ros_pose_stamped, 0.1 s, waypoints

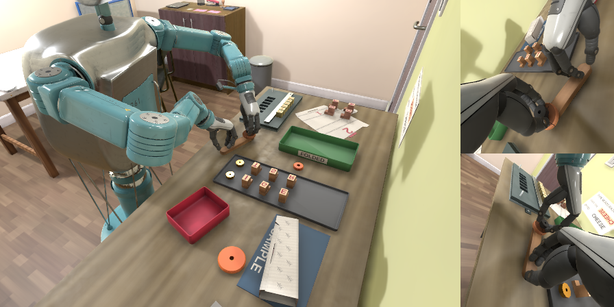R 421 24 31, 1 1 -100, 76 65 2, 18, tips 15 30 125, 23 63 126, 6 64 126. L 495 124 45, -1 0 -100, -64 77 1, 19, tips 14 -30 124, 24 -65 125, 6 -64 124. Base. Camera 658 -720 623, -21 75 -63, 97 25 -3
right_pose: {position: {x: 0.4213, y: 0.0241, z: 0.0307}, orientation: {x: 0.418, y: 0.908, z: 0.009, w: 0.003}}
right_gripper: {position: 0.0184}
right_thumb: {thumb_x: 0.0148, thumb_y: 0.0300, thumb_z: 0.1246}
right_index: {index_x: 0.0233, index_y: 0.0630, index_z: 0.1261}
right_middle: {middle_x: 0.0064, middle_y: 0.0639, middle_z: 0.1257}
left_pose: {position: {x: 0.4952, y: 0.1241, z: 0.0450}, orientation: {x: 0.342, y: -0.940, z: -0.002, w: 0.002}}
left_gripper: {position: 0.0188}
left_thumb: {thumb_x: 0.0144, thumb_y: -0.0304, thumb_z: 0.1239}
left_index: {index_x: 0.0235, index_y: -0.0646, index_z: 0.1253}
left_middle: {middle_x: 0.0055, middle_y: -0.0637, middle_z: 0.1241}
base: {forward: 0.0000, left: 0.0000, turn_left: 0.000}

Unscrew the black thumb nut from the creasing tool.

right_pose: {position: {x: 0.4199, y: 0.0214, z: 0.0224}, orientation: {x: 0.422, y: 0.907, z: 0.003, w: -0.001}}
right_gripper: {position: 0.0208}
right_thumb: {thumb_x: 0.0153, thumb_y: 0.0293, thumb_z: 0.1247}
right_index: {index_x: 0.0239, index_y: 0.0670, index_z: 0.1268}
right_middle: {middle_x: 0.0071, middle_y: 0.0635, middle_z: 0.1257}
left_pose: {position: {x: 0.4968, y: 0.1239, z: 0.0445}, orientation: {x: 0.552, y: -0.834, z: -0.002, w: 0.003}}
left_gripper: {position: 0.0042}
left_thumb: {thumb_x: 0.0171, thumb_y: -0.0484, thumb_z: 0.1179}
left_index: {index_x: 0.0221, index_y: -0.0548, index_z: 0.1226}
left_middle: {middle_x: 0.0059, middle_y: -0.0575, middle_z: 0.1217}
base: {forward: 0.0002, left: 0.0005, turn_left: -0.001}
